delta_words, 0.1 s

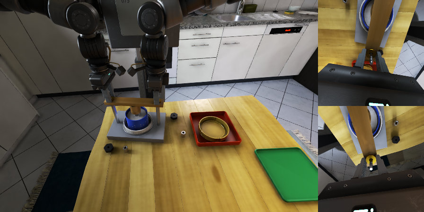R -217 363 474, 0 100 0, -10 0 -99, 29. L -18 365 455, 0 100 0, 10 0 99, 29. Base. Camera 1324, -2 66 75, 100 3 0

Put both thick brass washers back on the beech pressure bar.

R right 1 tipaway 0 open 15 L right 0 tipaway 0 open 15 B500500500
